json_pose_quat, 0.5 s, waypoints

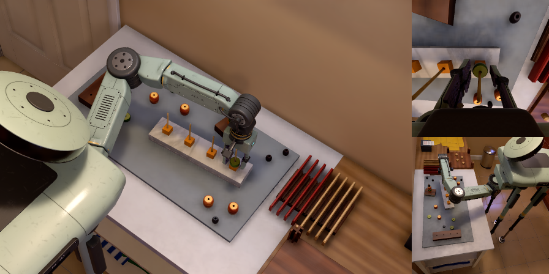R 624 -225 84, 0 0 -100, 11 -99 0, 40. Base. Camera -278 -679 1649, 48 30 -82, 60 -80 6
{"arm": {"position": [0.624, -0.225, 0.084], "rotation": [0.001, -0.999, -0.053, 0.000], "gripper": 0.040}, "base": [0.000, 0.000, 0.000]}

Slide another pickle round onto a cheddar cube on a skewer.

{"arm": {"position": [0.626, -0.219, 0.161]}}
